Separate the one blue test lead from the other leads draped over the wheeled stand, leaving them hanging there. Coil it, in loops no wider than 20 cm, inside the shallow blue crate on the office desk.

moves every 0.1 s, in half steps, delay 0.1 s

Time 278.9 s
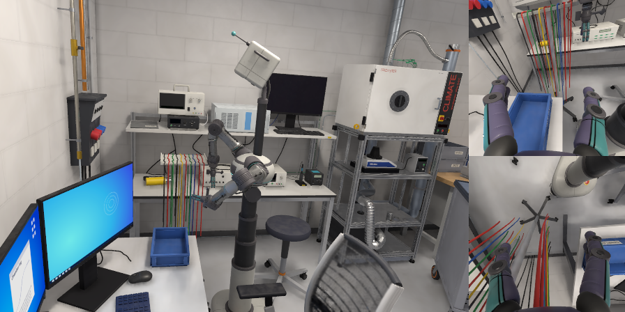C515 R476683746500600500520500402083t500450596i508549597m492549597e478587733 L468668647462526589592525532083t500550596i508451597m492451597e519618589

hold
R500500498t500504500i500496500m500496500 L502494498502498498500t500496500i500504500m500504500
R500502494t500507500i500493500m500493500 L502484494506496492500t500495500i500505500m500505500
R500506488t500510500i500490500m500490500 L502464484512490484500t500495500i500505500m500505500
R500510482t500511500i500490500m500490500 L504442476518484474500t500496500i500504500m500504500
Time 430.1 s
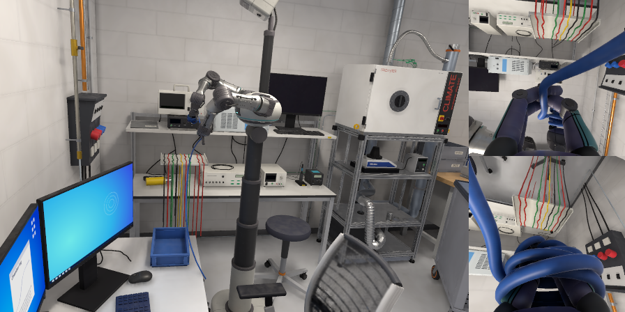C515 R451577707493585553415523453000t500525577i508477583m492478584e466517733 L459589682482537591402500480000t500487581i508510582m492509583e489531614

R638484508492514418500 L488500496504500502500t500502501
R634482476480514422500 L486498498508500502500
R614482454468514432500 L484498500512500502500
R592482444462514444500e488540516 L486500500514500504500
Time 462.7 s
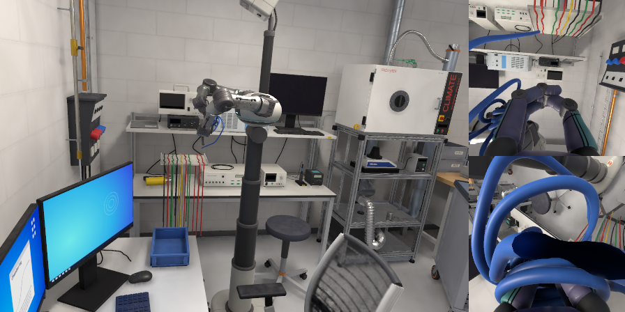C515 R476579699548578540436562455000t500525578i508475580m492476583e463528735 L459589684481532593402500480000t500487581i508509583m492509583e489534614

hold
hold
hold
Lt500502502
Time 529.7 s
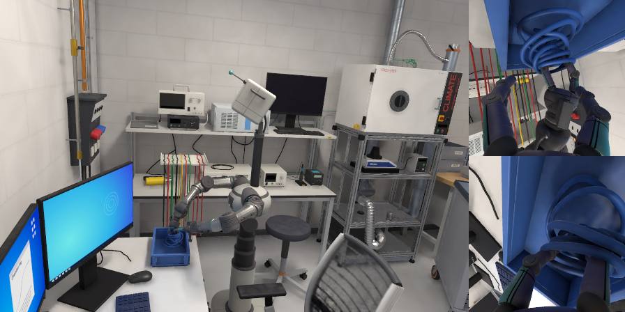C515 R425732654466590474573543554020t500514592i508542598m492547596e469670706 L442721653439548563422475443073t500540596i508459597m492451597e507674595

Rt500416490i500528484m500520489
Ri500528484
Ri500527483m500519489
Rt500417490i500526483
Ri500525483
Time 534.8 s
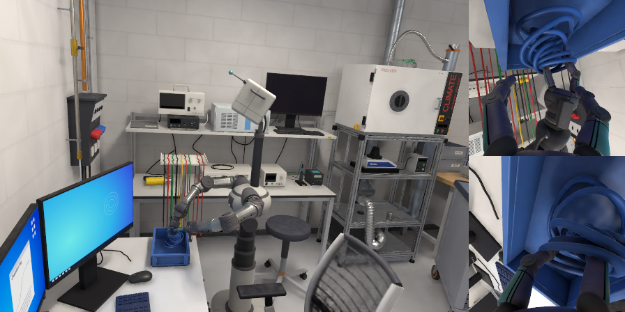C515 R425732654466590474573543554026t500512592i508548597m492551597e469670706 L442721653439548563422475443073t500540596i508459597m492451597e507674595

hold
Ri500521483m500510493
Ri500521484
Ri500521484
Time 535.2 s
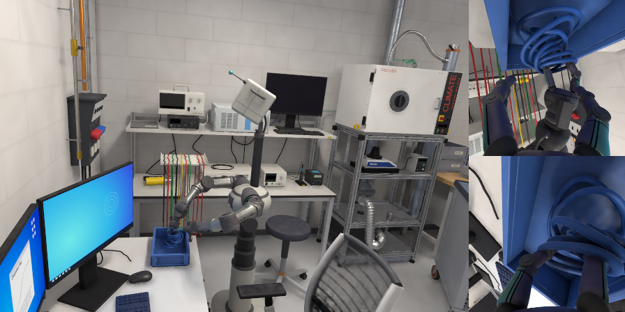C515 R425732654466590474573543554025t500510592i508547598m492547598e469670706 L442721653439548563422475443073t500540596i508459597m492451597e507674595

Rt500447506i500518489
Rt500480504
Rt500505485
Rt500508479
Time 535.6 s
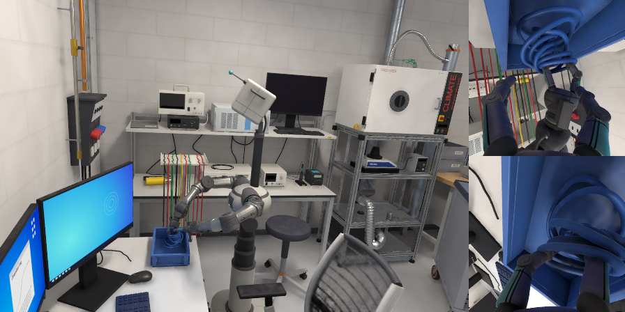C515 R425732654466590474573543554025t500513585i508550596m492549597e469670706 L442721653439548563422475443073t500540596i508459597m492451597e507674595

hold
Rm500507496
Rt500500497
hold
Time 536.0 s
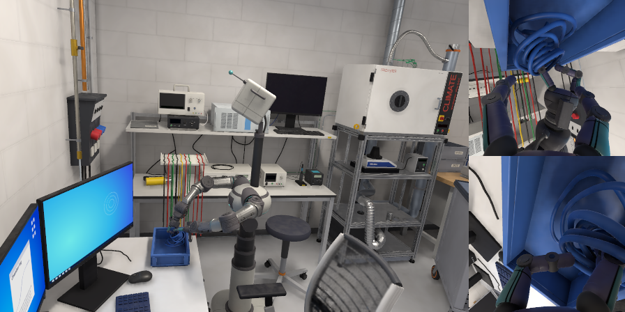C515 R425732654466590474572543554031t500519570i508562589m492560590e469670706 L442721653439548563422475443073t500540596i508459597m492451597e507674595

hold
hold
R500496502
R502492502
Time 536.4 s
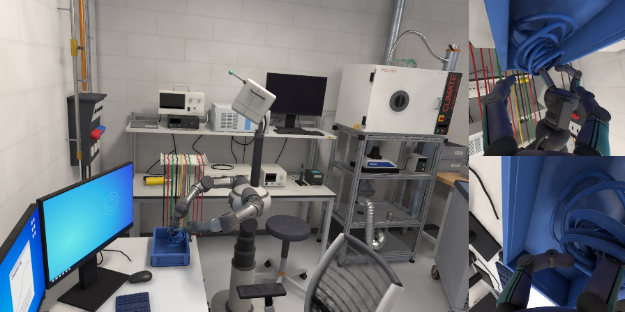C515 R425731654466590474572543554033t500518569i508563588m492561590e469670707 L442721653439548563422475443073t500540596i508459597m492451597e507674595

R504488502
R506482504
R506478504t500500499
R506476504t500500498
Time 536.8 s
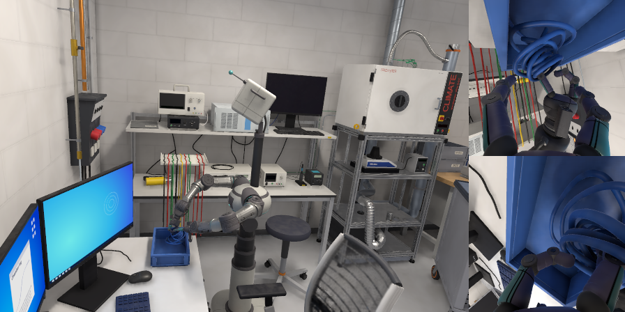C515 R426729654466590474572543554032t500518569i508563588m492561590e469667707 L442721653439548563422475443073t500540596i508459597m492451597e507674595

R508474506
R508474506
R506476504t500500499
R504480504
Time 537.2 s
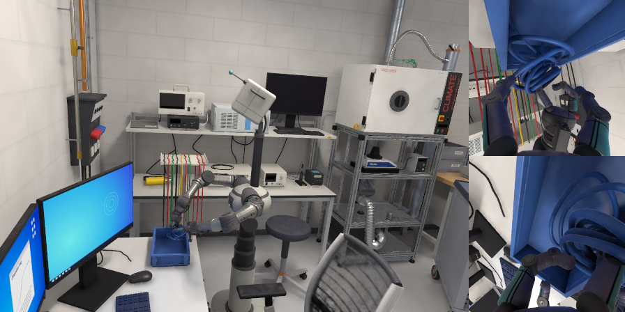C515 R427723655466590474572543554033t500518568i508563588m492561590e469662709 L442721653439548563422475443073t500540596i508459597m492451597e507674595

R504486504
R504492502
R502494500
hold
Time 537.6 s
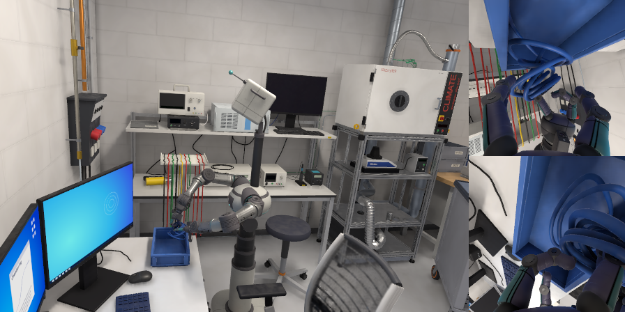C515 R428721656466590474572543554033t500518567i508563588m492561590e469659710 L442721653439548563422475443073t500540596i508459597m492451597e507674595

hold
hold
R500502500 Lt500499500i500501499m500504500
R498504500 Lt500498500i500503499m500506500
R498504498 Li500503499
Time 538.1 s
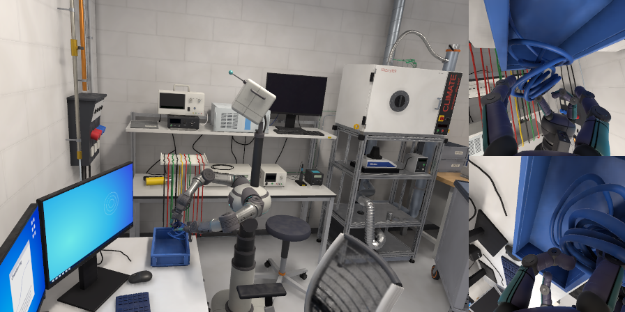C515 R427721656466590474573543554033t500518567i508563588m492561590e469660710 L442721653439548563422475443070t500539596i508461597m492455597e507674595

R496506496 Li500505500m500505500
R494510496 Lt500499500i500505500m500505500
R494514494 Li500506500m500505500
R494514494 Lt500499500i500505500m500505500
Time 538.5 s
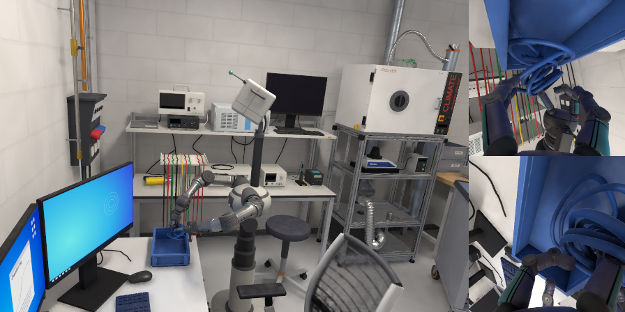C515 R426724654466590474573543554033t500518567i508563588m492561590e469663709 L442721653439548563422475443063t500537596i508466597m492461597e507674595

R494514494 Lt500498500i500505500m500505500
R492516492 Lt500498500i500505500m500505500
R490516492 Lt500497500i500505500m500505500
R490516492 L498502502t500497500i500505500m500505500
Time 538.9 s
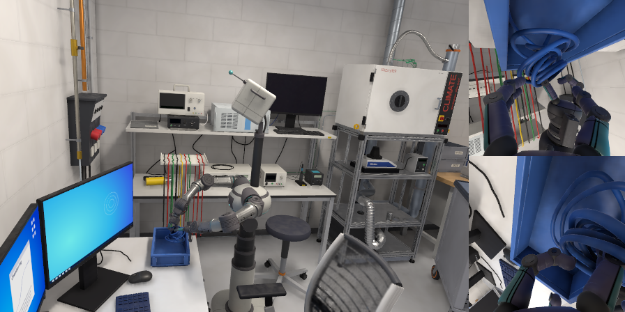C515 R424727653466590474573543554033t500518567i508563588m492561590e469667707 L442721653439548563422475443056t500536596i508471597m492466597e507674595

R492516494 L496504504t500496500i500505500m500505500
R492516494 L496506506t500496500i500505500m500505500
R494514494 L494508508t500496500i500505500m500505500
R494512494 L494510508t500496500i500505500m500505500
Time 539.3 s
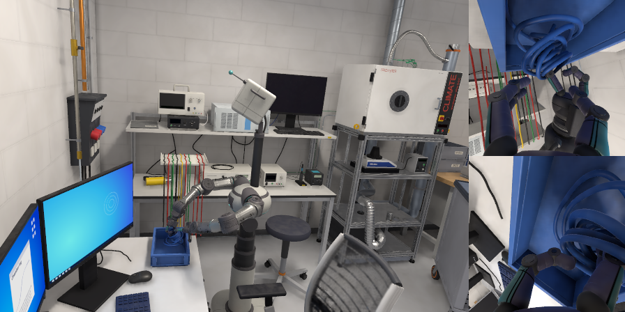C515 R422731651466590474573543554033t500518567i508563588m492561590e470673704 L441722654439548563422475443046t500532596i508476597m492471597e506675595

R494510494 L492510508i500505500m500505500
R496508498 L492510508t500496500i500505500m500505500
R498506498 L492508508t500496500i500505500m500505500
L494508508t500495500i500505500m500505500
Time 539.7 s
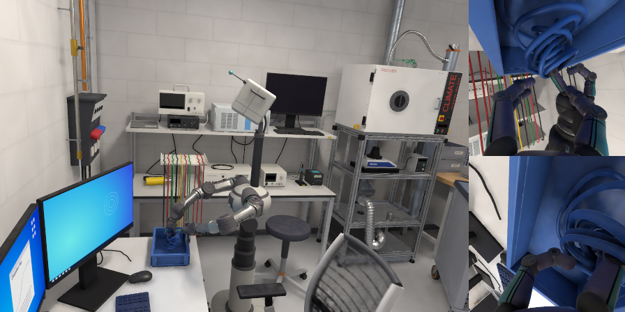C515 R421733650466590474573543554033t500518567i508563588m492561590e472678702 L439724655439548563422475443037t500527596i508482597m492477597e504678597

R500500500 L496508506t500495500i500505500m500505500
L496506504t500495500i500505500m500505500
Lt500495500i500505500m500505500
L500500502t500494500i500505500m500505500
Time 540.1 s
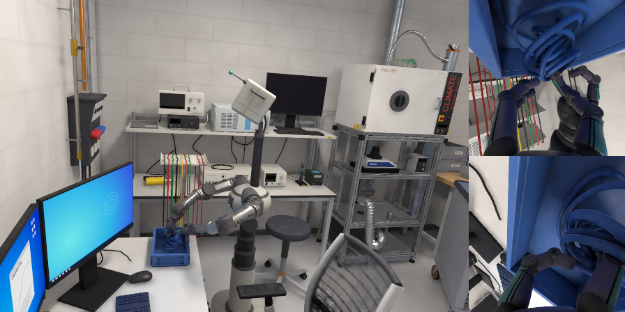C515 R421733650466590474572543554033t500518567i508563588m492561590e472680701 L438726656439548563422475443027t500523596i508487597m492482597e503679598

Li500505500m500505500
Lt500494499i500505500m500505500
Lt500493499i500505500m500505500
Li500505500m500505500
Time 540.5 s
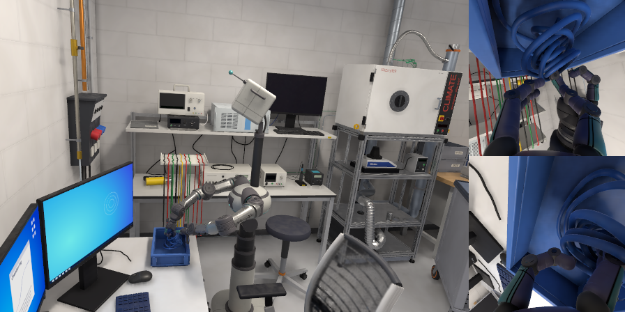C515 R421733650466590473572543554033t500518567i508563588m492561590e472680701 L438726656439548563422475443017t500519596i508493597m492488597e503680598

Lt500494500i500505500m500505500
Lt500495500m500505500
Lt500495500m500505500
Lt500495500m500505500
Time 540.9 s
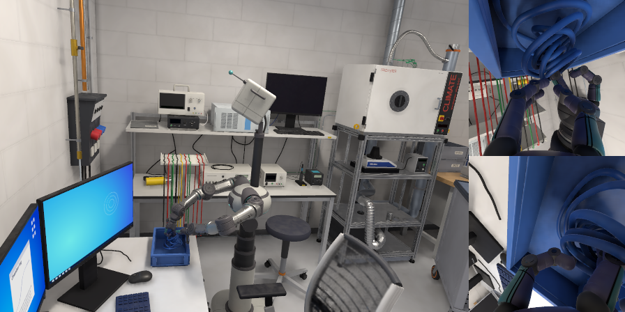C515 R421733650466590474572543554033t500518567i508563588m492561590e472680701 L438726656439548563422475443005t500512596i508498597m492494597e503680598

Lt500495500m500505500
R500494500 Lt500495500
R500490500 Lt500495500
R502488500 Lt500495500
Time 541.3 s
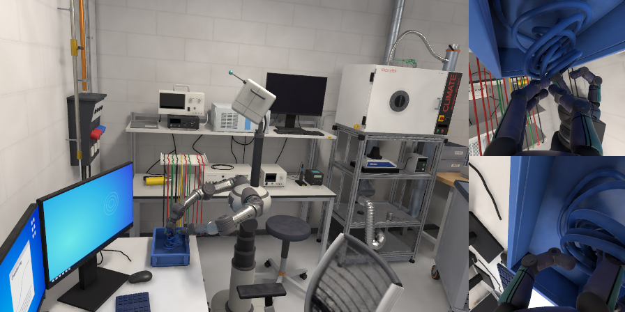C515 R421732650466590474572543554033t500518567i508563588m492561590e472679701 L438726656439548563422475443000t500506596i508498597m492498597e503680598

R502486502 Lt500492496i500507497m500507497
R500486502 Lt500479485i500517489m500517489
R500486500 Lt500471471i500527478m500527478
R502486500 Lt500471467i500528475m500528475
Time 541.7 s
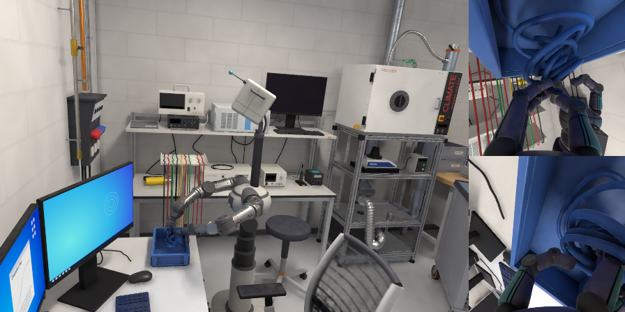C515 R421730650466590474572543554033t500518567i508563588m492561590e471677702 L438726656439548563422475443000t500499593i508503594m492503594e503680598

R502486500 Lt500481478i500519483m500519483
R500488500 Lt500494496i500509494m500509494
R500492500 Lt500523520i500479515m500479515
Lt500523521i500477515m500477515
